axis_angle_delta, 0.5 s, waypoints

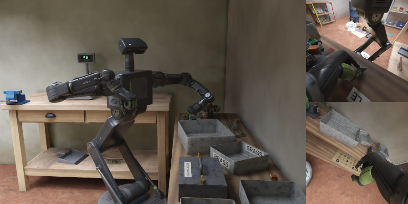R 339 -310 215, -1 0 -100, 87 50 -1, 13, tips 15 27 124, 15 67 126, 7 43 74, -10 40 66, -21 39 60. L 216 372 30, -62 6 -78, 5 100 4, 0, tips 17 -39 124, 18 -54 125, 6 -46 63, -10 -43 56, -22 -42 51. Base. Camera 1338 -1224 562, -66 72 -21, 74 67 -2

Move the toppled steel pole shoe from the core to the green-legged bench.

right position: 0.0 0.0 0.0; rotation: -0.03 1.00 -0.04 0.1; gripper: 1.3; thumb: 0.0 0.0 0.0; index: 0.0 0.0 0.0; middle: 0.0 0.0 0.0; ring: 0.0 0.0 0.0; little: -0.1 0.0 0.0
left position: 0.9 -0.1 -1.0; rotation: 0.51 -0.84 -0.16 0.1; thumb: 0.2 -1.3 -0.5; index: 0.1 1.3 -0.5; middle: 0.0 0.0 0.0; ring: 0.0 0.0 0.0; little: 0.0 0.0 0.0
